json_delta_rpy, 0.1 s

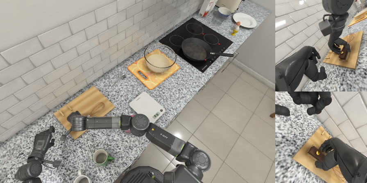R 657 57 50, -6 -13 -99, 99 8 -7, 44, tips 15 17 124, 21 76 125, 4 76 125, -12 77 122, -28 79 109. L 664 190 116, 35 -36 -86, -61 61 -50, 18, tips 17 -24 107, 17 -70 108, 6 -44 74, -10 -40 66, -21 -39 59. Base. Camera 218 113 1046, 30 -43 -85, -72 -69 10

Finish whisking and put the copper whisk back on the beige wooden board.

{"right": {"position": {"x": -3.5, "y": -1.6, "z": 16.6}, "rotation": {"roll": 0.5, "pitch": -1.7, "yaw": 0.2}}, "left": {"position": {"x": 0.1, "y": 0.3, "z": -0.1}}}
